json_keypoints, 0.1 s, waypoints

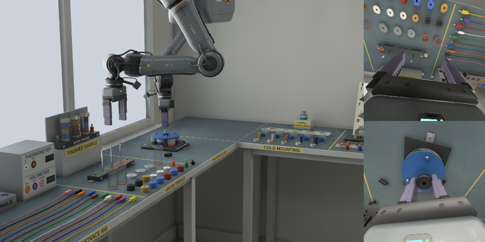R 291 -243 112, 1 0 -100, 38 -92 0, 39. L 200 350 247, 0 0 -100, 0 100 0, 94. Base. Camera -930 2206 662, 41 -89 -19, -91 -42 -1
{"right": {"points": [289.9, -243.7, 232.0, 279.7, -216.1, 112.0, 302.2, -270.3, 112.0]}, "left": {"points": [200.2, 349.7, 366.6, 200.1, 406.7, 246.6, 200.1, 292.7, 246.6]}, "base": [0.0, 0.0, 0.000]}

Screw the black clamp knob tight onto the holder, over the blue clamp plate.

{"right": {"points": [286.3, -241.3, 226.0, 277.1, -218.8, 106.0, 297.4, -263.4, 106.0]}, "left": {"points": [200.4, 349.9, 366.7, 200.4, 406.9, 246.7, 200.5, 292.9, 246.7]}, "base": [-0.4, -0.3, 0.000]}
